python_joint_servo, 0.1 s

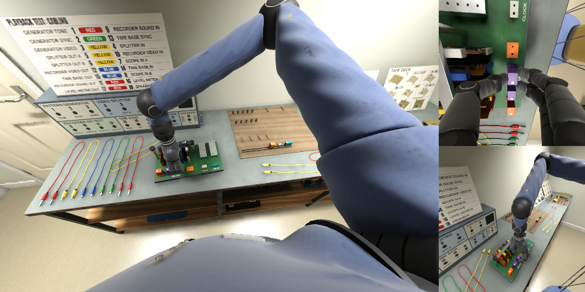R joints 101 4 -111 115 -67 4 17, 524 148 80, -5 0 -100, -100 -5 5, 14, tips 0 -17 175, 15 19 177, -15 19 177. Torso joints 704. Base. Head -7 52. Camera 132 -11 713, 61 -7 -79, -12 -99 0
arm.servo_j([1.762, 0.062, -1.936, 2.010, -1.161, 0.075, 0.295])
arm.gripper.move(0.014)
arm.move_thumb(0.000, -0.017, 0.175)
arm.move_index(0.015, 0.019, 0.177)
arm.move_middle(-0.015, 0.019, 0.177)
torso.move(0.704)
base.move(0.000, 0.000, 0.000)
head.move(-0.122, 0.903)

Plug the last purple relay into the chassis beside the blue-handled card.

arm.servo_j([1.756, 0.061, -1.940, 2.008, -1.158, 0.068, 0.292])
arm.gripper.move(0.000)
arm.move_thumb(0.000, 0.014, 0.158)
arm.move_index(0.015, -0.009, 0.164)
arm.move_middle(-0.015, -0.009, 0.165)
